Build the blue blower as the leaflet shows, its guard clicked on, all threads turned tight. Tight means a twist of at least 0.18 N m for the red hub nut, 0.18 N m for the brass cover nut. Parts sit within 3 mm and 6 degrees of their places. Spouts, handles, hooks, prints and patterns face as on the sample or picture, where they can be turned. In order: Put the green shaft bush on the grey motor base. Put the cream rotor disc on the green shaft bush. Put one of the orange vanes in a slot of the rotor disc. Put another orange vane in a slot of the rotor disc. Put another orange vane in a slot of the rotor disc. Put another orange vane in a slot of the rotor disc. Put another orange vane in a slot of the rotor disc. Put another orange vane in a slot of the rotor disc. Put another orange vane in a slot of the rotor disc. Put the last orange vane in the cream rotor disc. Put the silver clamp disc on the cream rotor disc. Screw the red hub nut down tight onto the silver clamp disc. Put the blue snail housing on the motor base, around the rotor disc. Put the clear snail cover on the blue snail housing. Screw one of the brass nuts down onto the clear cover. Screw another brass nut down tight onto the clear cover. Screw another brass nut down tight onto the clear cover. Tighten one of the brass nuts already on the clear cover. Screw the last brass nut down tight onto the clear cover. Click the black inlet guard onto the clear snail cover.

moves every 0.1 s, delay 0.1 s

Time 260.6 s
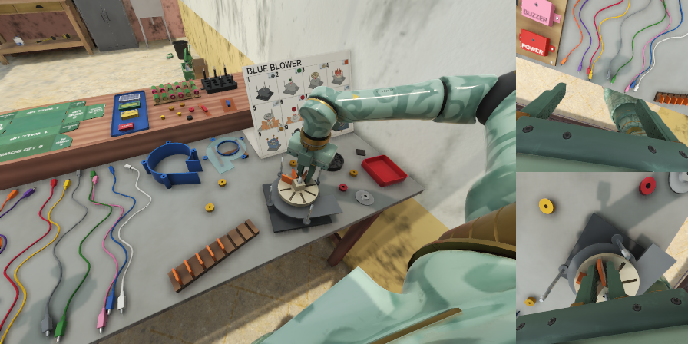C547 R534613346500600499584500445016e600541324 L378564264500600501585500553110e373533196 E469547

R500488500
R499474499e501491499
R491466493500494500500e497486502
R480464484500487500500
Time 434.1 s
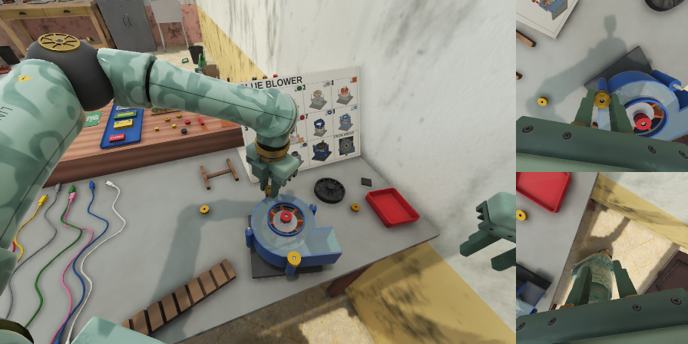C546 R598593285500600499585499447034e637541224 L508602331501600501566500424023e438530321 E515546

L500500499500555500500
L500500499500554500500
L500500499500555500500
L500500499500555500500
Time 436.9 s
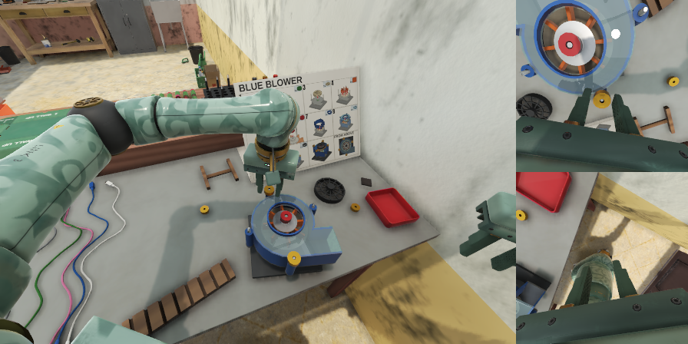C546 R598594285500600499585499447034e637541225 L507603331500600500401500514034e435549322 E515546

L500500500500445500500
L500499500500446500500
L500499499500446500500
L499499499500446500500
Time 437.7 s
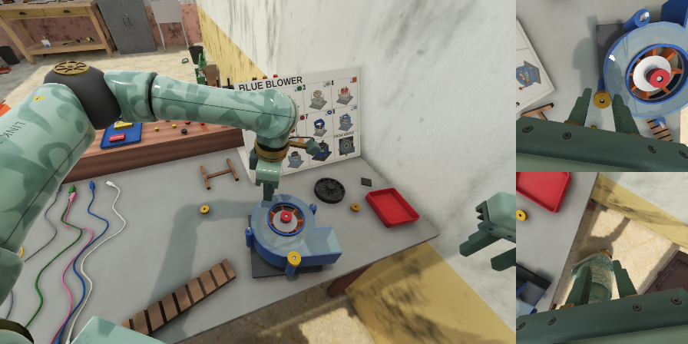C546 R598594285500600499585499447034e637541225 L508603331501600501493501400034e436537322 E515546

L500500499500446500500
L500500499500446500500
L500499499500447500500
L500499500500446500500
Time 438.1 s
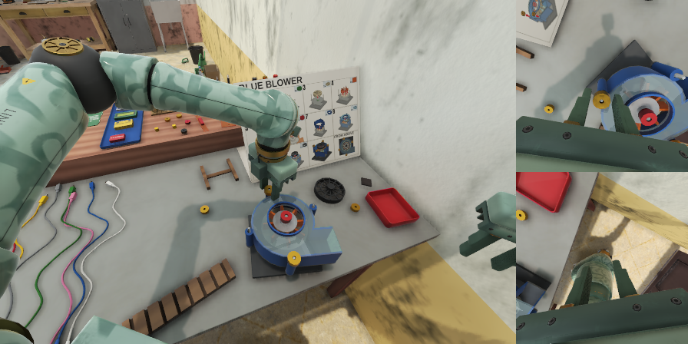C546 R598594285500600499585499447034e637541225 L508603331500600501569500428034e438529321 E515546

L500499500500445499500
L499499499500448499500
L499499499500454500500
L500499499500463500500
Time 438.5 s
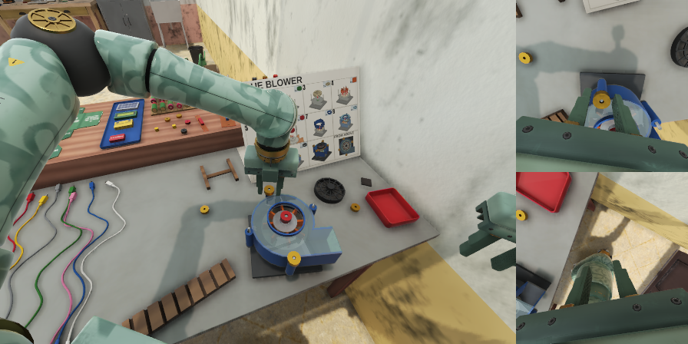C546 R598594285500600499585499447034e637541225 L508603331501600501600499501034e441522320 E515546

L500499500500478500500
L500500500500491500466
L500500500500499500500
L500500499500504500500
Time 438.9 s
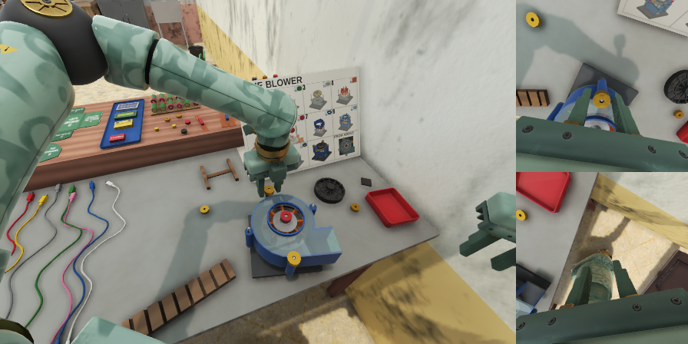C546 R598594285500600499585499447034e637541225 L508603331500600501593499537023e442519319 E515546

L500500499500516500500
L500500499500529500500
L500500499500542500500
L500500499500550500500
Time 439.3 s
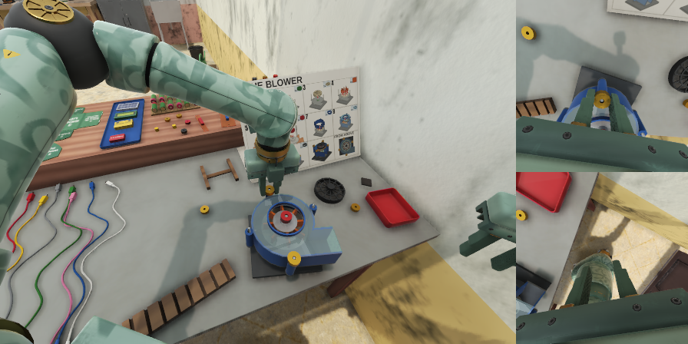C546 R598594285500600499585499447034e637541225 L508603331500600501599499514023e441521319 E515546

L500500499500554500500
L500500499500555500500
L500500499500555500500
L500500499500554500500
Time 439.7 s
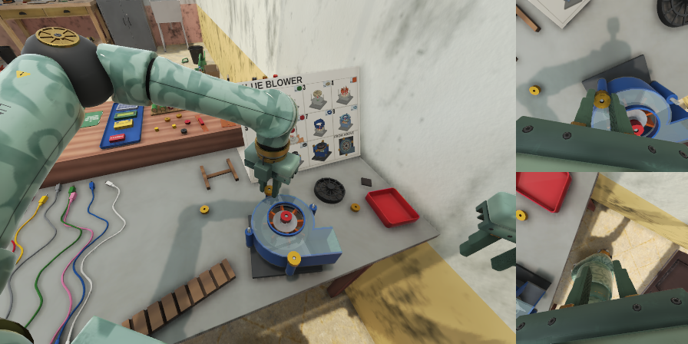C546 R598594285500600499585499447034e637541225 L508603331501600501579500439023e438529321 E515546

L500500499500554500500
L500500499500555500500
L500500500500555500500
L499500500500554500500
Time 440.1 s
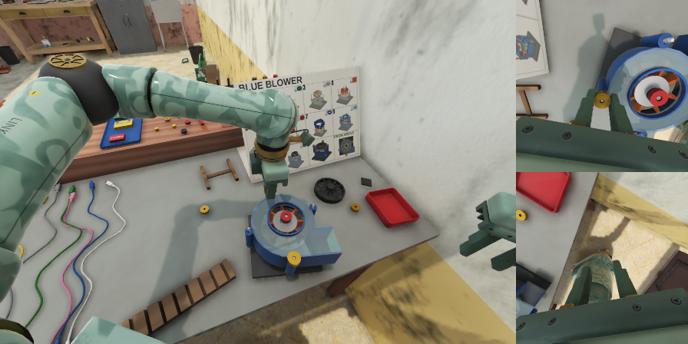C546 R598594285500600499585499447034e637541225 L508603331501600501508501400023e436536322 E515546

L499500500500554500500
L500500500500555500500
L500500500500555500500
L500500500500555500500
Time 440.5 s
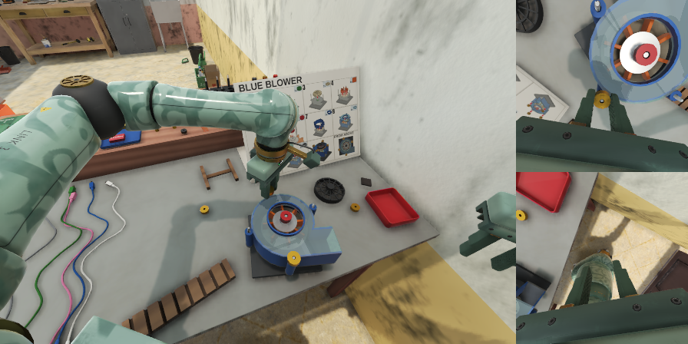C546 R598594285500600499585499447034e637541225 L507603331501600500432501426023e435543322 E515546

L500500500500555500500
L500500500500554500500
L500500500500554500500
L500500500500555500500
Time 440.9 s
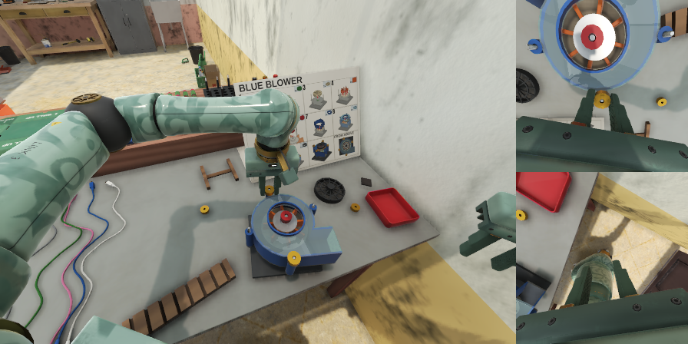C546 R598594285500600499585499447034e637541225 L507603331501600500400501500023e435550322 E515546

L500501500500555500500
L500502500500554500500
L500503500500547500500
L500503500500537500500
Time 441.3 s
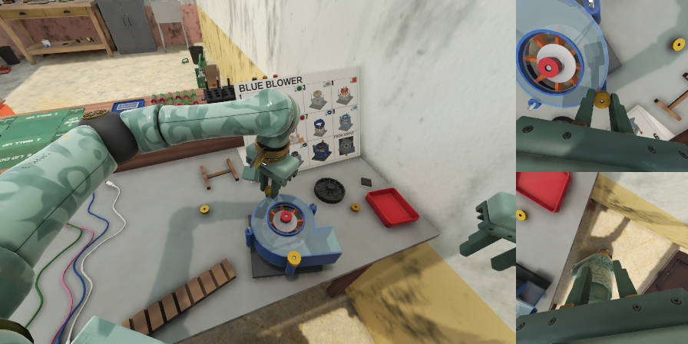C546 R598594285500600499585499447034e637541225 L507603331500600500433500574023e436556321 E515546

L500504500500521500500
L500504500500507500500
hold
hold
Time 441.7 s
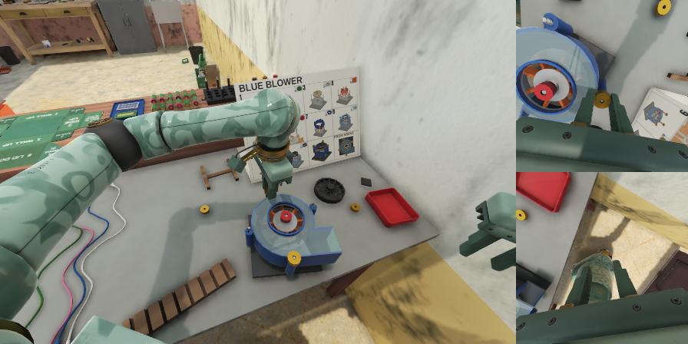C546 R598594285500600499585499447034e637542225 L507603331500600500463500593023e437559321 E515546

L500502500
L500500500500499500511
L500500500500498500500
L500500500500495500500
L500499499500483500500
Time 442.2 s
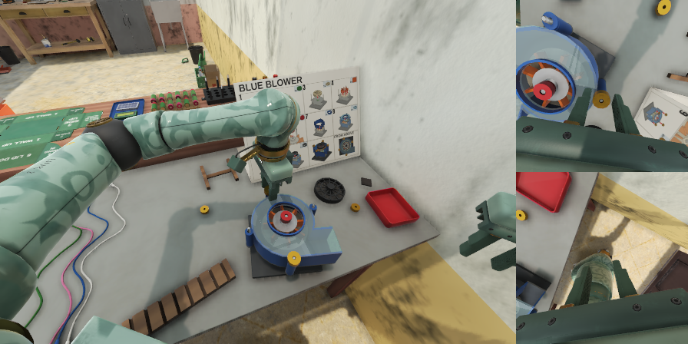C546 R598594285500600499585499447034e637541225 L507603331500600500461500592034e436559320 E515546

L500499499500469500500
L500499499500457500500
L500499499500449500500
L499500499500446500500e498488501
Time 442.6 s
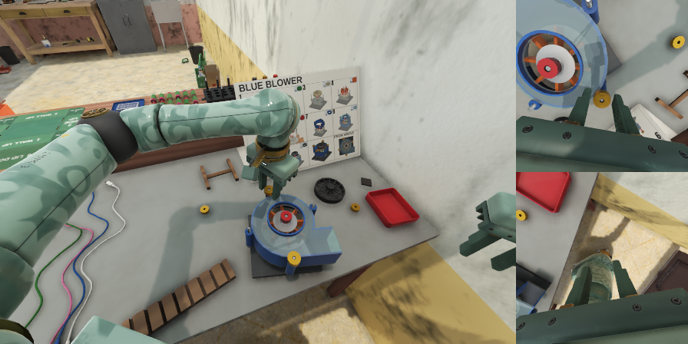C546 R598594285500600499585499447034e637541225 L507603331500600500421500561034e436555321 E515546

L499500499500446500500
L500499500500446500500
L500499500500447500500
L500499500500446500500
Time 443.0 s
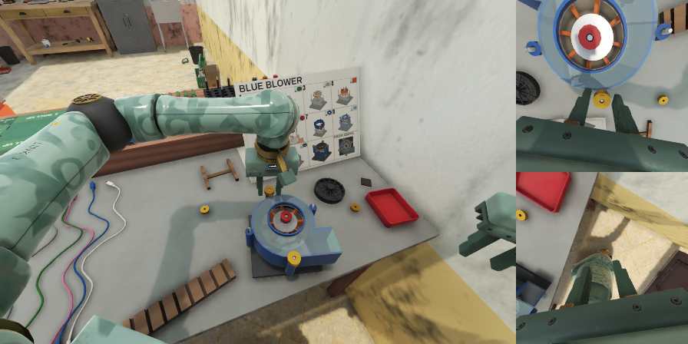C546 R598594285500600499585499447034e637542225 L507603331501600500401501483034e436549322 E515546

L500500499500446500500
L500500499500446500500
L500499499500446500500
L500499500500445500500
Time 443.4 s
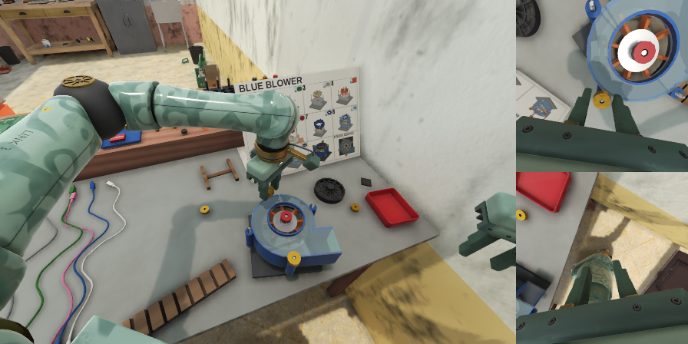C546 R598594285500600499585499447034e637542225 L508603331501600501445501417034e436542322 E515546

L499499500500445500500
L499499500500446500500
L500500499500447500500
L500500499500446500500
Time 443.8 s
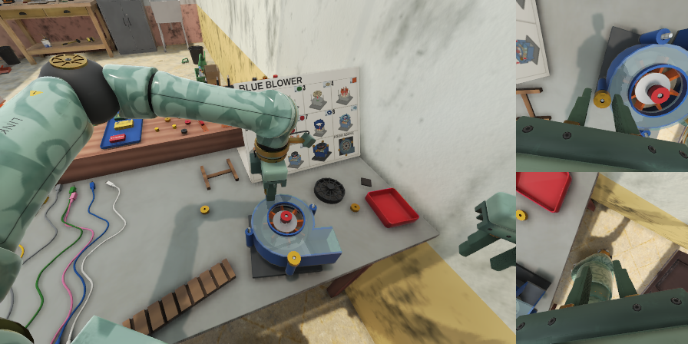C546 R598594285500600499585499447034e637542225 L508603331501600501524501403034e437535322 E515546

L500499499500446500500
L500499500500446500500
L500499500500446500500
L500499499500446500500
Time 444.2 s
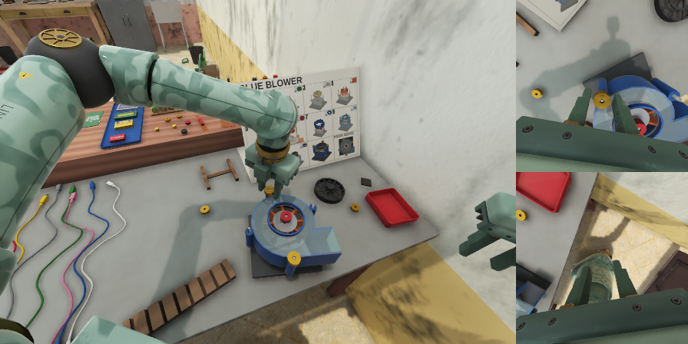C546 R598594286500600499585499447034e637542225 L508603331500600501588500452034e439528321 E515546

L500499499500447500500
L499500499500454499500
L499500500500463499500
L500499500500478500500
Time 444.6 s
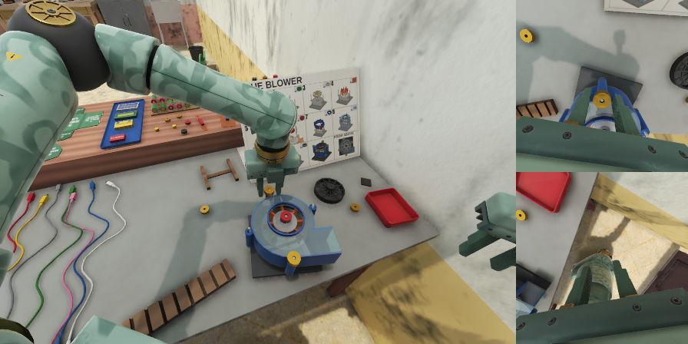C546 R598594286500600499585499447034e637542225 L508603331501600501597499523034e441521320 E515546

L500499500500491500466
hold
L499499499500503500500
L500500499500515500500
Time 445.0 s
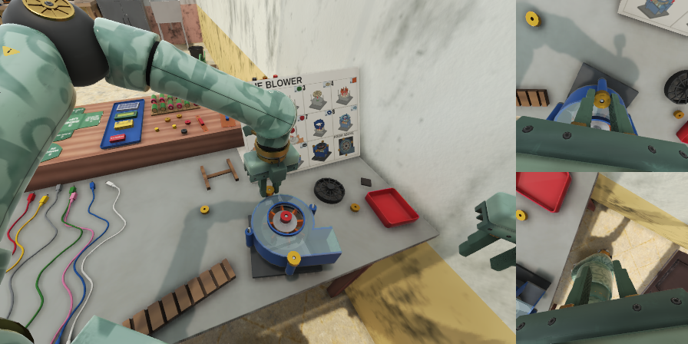C546 R598594285500600499585499447034e637542225 L508603331501600501593499536023e442519319 E515546

L500500499500527500500
L500501499500539500500
L500503499500548500500
L500504499500551500500
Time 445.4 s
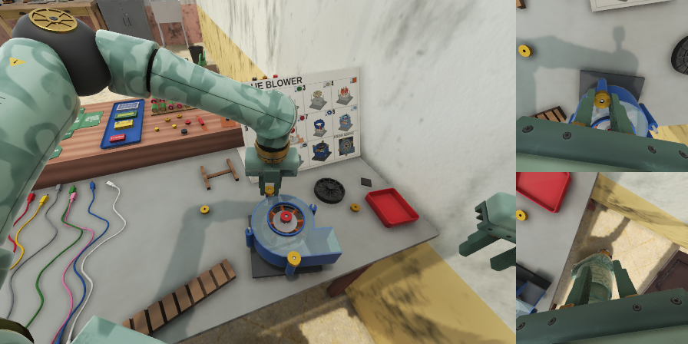C546 R598594286500600499585499447034e637542225 L508603331501600501600499490023e441523320 E515546

L500505499500550500500
L500505499500544500500
L500505499500535500500
L500505499500520500500
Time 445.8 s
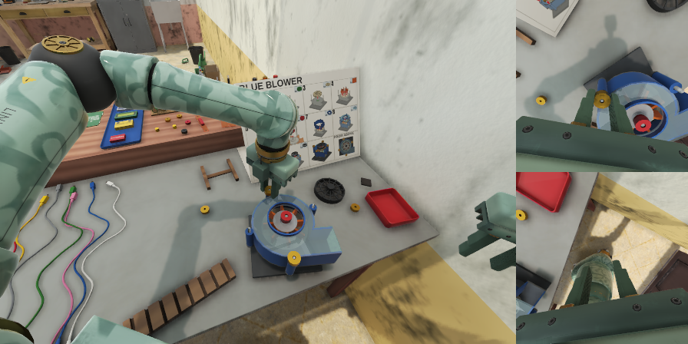C546 R598594286500600499585499447034e637542225 L508603331501600501570500429023e438530321 E515546

L500505499500507500500
hold
hold
L499505499500521500500
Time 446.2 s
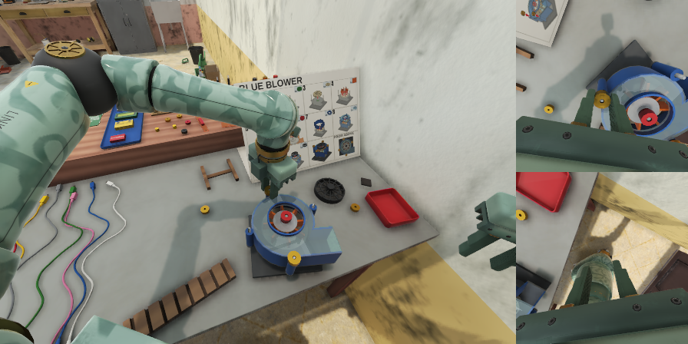C546 R598594286500600499585499447034e637542225 L508603331501600501561500421023e438531322 E515546

L499505499500542500500
L499505499500548500500
L499505499500546500500
L499505499500529500500
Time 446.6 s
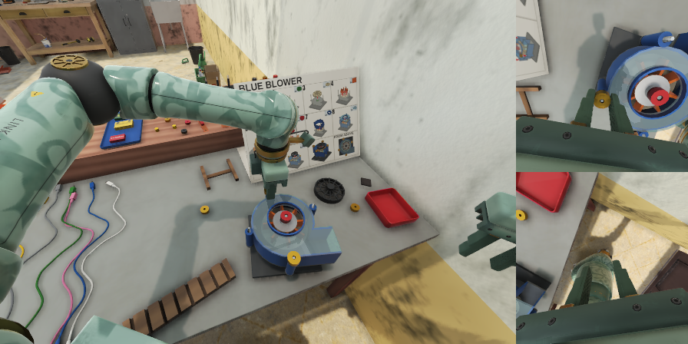C546 R598594286500600499585500447034e637542225 L508603331501600501509501400023e437536322 E515546

L499505499500510500500
hold
hold
L499505500500522500500
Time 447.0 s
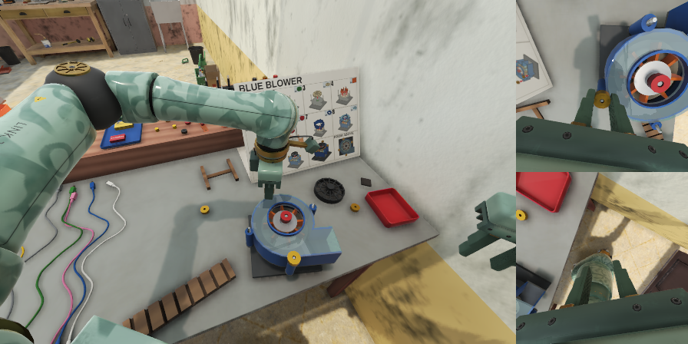C546 R598594286500600499585500447034e637542225 L508603331501600501491501400023e436538322 E515546

L500505500500544500500
L500505500500551500500
L500505500500548500500
L499505500500529500500
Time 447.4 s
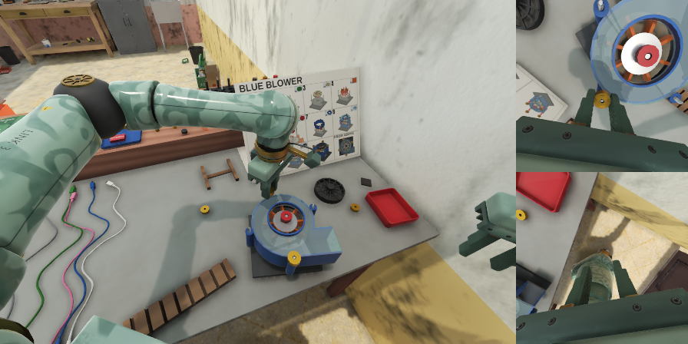C546 R598594286500600499585499447034e637542225 L508603331501600501436501423023e436542322 E515546

L499505500500510500500
L499505500500502500500
hold
L500505500500504500500
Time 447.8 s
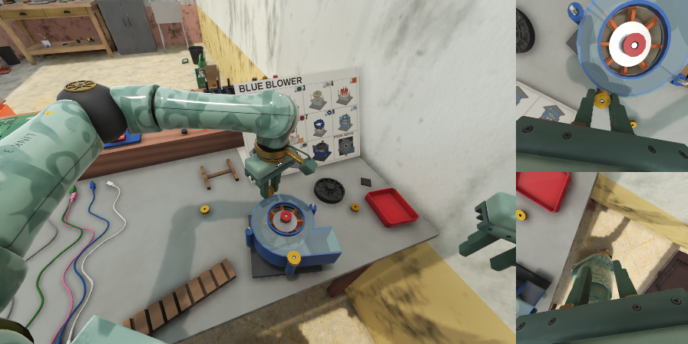C546 R598594286500600499585500447034e637542225 L508603331501600501424501436023e436544322 E515546

L500505500500522500500
L500505500500541500500
L500505500500550500500
L500505500500548500500
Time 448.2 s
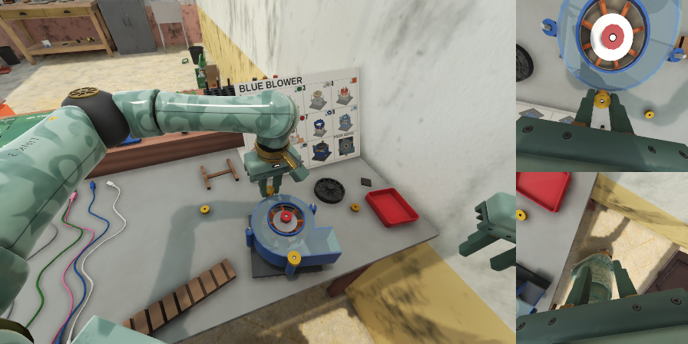C546 R598594286500600499585499447034e637542225 L508604331501600501404501472023e436547322 E515546

L500505500500530500500
hold
hold
hold
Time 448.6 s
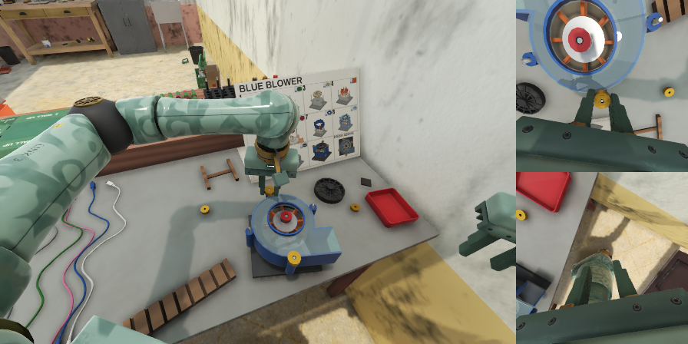C546 R598594286500600499585499447034e637542225 L508604331501600500400501508023e436550322 E515546

L500505500500522500500
L500505500500544500500
L500505500500551500500
L500505500500548500500
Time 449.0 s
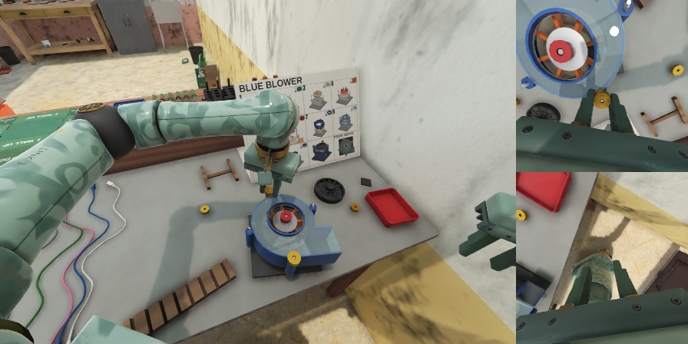C546 R598594286500600499585499447034e637542225 L507604331501600500412500548023e436553322 E515546

L500505500500530500500
L500505500500510500500
L500505500500502500500
hold
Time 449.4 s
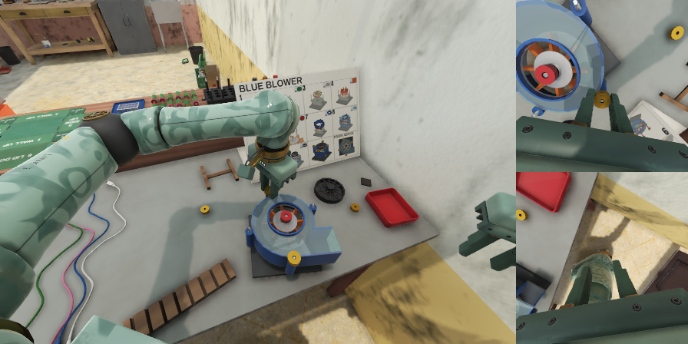C546 R598594286500600499585499447034e637542225 L507604331501600500435500576023e436556321 E515546

hold
L500502500
L500500500500500500511
L500499500500498500500
L500499500500495500500
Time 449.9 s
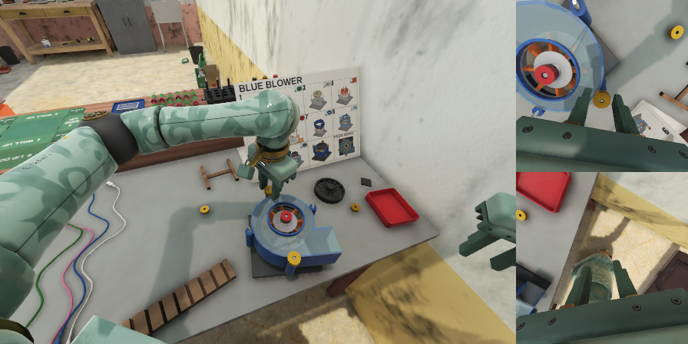C546 R598594285500600499585499447034e637542225 L507604331500600500435500576034e436556321 E515546

L499499499500483500500
L499500499500469500500
L500500500500457500500
L500500500500450500500
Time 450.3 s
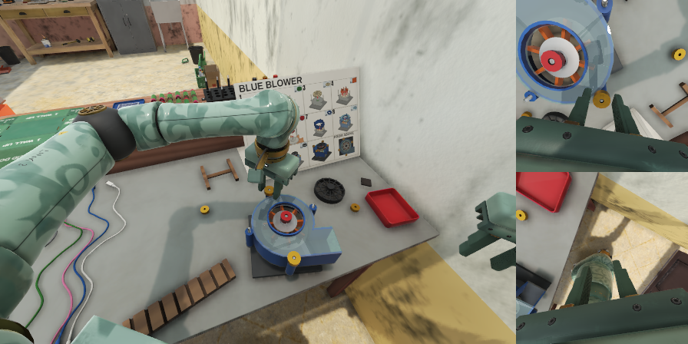C546 R598594285500600499585499447034e637542225 L507604331501600500414500550034e436553321 E515546

L500499499500446500500
L500499499500445500500
L500499500500445500500
L500500500500445500500
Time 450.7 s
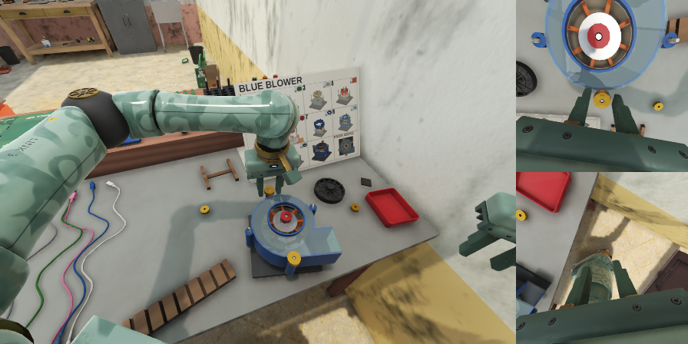C546 R598594285500600499585499447034e637542225 L507603331501600501404501471034e435547322 E515546

L500500499500446500500
L499499499500446500500
L499499499500446500500
L500500500500445500500
